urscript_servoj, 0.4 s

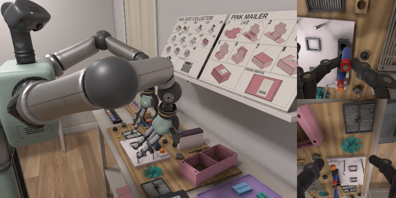R joints 129 60 -125 119 -68 23 -31, 464 -265 174, 1 25 -97, -100 1 -1, 76, tips 0 -48 145, 23 103 129, 0 46 146, -23 100 131. L joints 114 12 -117 92 -68 22 -12, 544 49 131, 0 1 -100, 100 -1 0, 12, tips 0 15 145, 23 -81 144, 0 -15 146, -23 -84 143. Torso joints 663. Base. Camera 145 -936 614, 35 88 -32, 92 -39 -4
servoj([2.2487, 1.0472, -2.1753, 2.0707, -1.1884, 0.4089, -0.5366]) # right
rq_move(102) # right
set_thumb([0.000, -0.048, 0.145]) # right
set_index([0.023, 0.103, 0.129]) # right
set_middle([0.000, 0.046, 0.146]) # right
set_ring([-0.023, 0.100, 0.131]) # right
servoj([1.9900, 0.2166, -2.0443, 1.6144, -1.1792, 0.3851, -0.2056]) # left
rq_move(231) # left
set_thumb([0.000, 0.015, 0.145]) # left
set_index([0.023, -0.081, 0.144]) # left
set_middle([0.000, -0.015, 0.146]) # left
set_ring([-0.023, -0.084, 0.143]) # left
set_torso([0.663])
set_base([0.000, 0.000, 0.0000])

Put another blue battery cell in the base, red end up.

servoj([2.2482, 1.0448, -2.1744, 2.0711, -1.1874, 0.4088, -0.5340]) # right
set_index([0.023, 0.103, 0.128]) # right
set_ring([-0.023, 0.103, 0.129]) # right
servoj([1.9465, 0.0882, -1.9973, 1.5458, -1.1834, 0.3775, -0.1295]) # left
rq_move(255) # left
set_thumb([0.000, 0.002, 0.140]) # left
set_middle([0.000, 0.003, 0.139]) # left
set_ring([-0.023, -0.088, 0.139]) # left
set_base([0.000, 0.000, -0.0001])
